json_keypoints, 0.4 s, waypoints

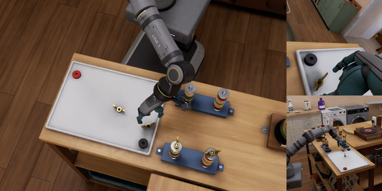R 583 222 60, 9 10 -99, 71 -71 -1, 36, tips 13 6 105, 13 72 105, 5 37 63. Base. Camera 920 394 1107, -35 -20 -92, -45 89 -2
{"arm": {"points": [571.3, 210.1, 179.1, 562.9, 242.0, 60.4, 602.3, 202.7, 60.1], "thumb": [12.8, 6.2, 104.6], "index": [12.7, 72.4, 105.4], "middle": [5.2, 36.6, 62.6]}, "base": [0.0, 0.0, 0.000]}

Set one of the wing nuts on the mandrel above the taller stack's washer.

{"arm": {"points": [582.3, 207.2, 169.3, 575.4, 239.8, 50.7, 614.4, 199.5, 50.6], "thumb": [12.9, 6.0, 104.6], "index": [12.8, 72.6, 105.4], "middle": [5.3, 36.5, 62.5]}, "base": [0.0, -0.1, 0.000]}
